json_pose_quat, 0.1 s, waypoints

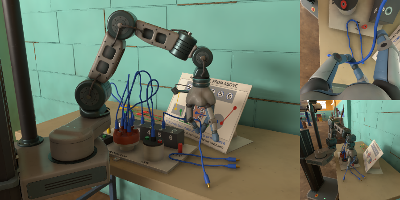R 504 -78 140, 0 0 -100, 100 -6 0, 0, tips 0 -6 158, 102 0 153, 0 8 158, -102 0 153. Base. Camera -78 -905 529, 41 87 -27, 90 -43 -2
{"arm": {"position": [0.504, -0.078, 0.140], "rotation": [0.001, -0.728, -0.686, 0.002], "gripper": 0.000, "thumb": [0.000, -0.006, 0.158], "index": [0.102, 0.000, 0.153], "middle": [0.000, 0.008, 0.158], "ring": [-0.102, 0.000, 0.153]}, "base": [0.000, 0.000, 0.000]}

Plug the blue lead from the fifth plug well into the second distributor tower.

{"arm": {"position": [0.496, -0.069, 0.125], "rotation": [0.001, -0.724, -0.690, 0.002], "thumb": [0.000, 0.000, 0.155], "index": [0.102, 0.000, 0.154], "middle": [0.000, 0.000, 0.154], "ring": [-0.103, 0.000, 0.153]}, "base": [0.000, 0.000, 0.001]}
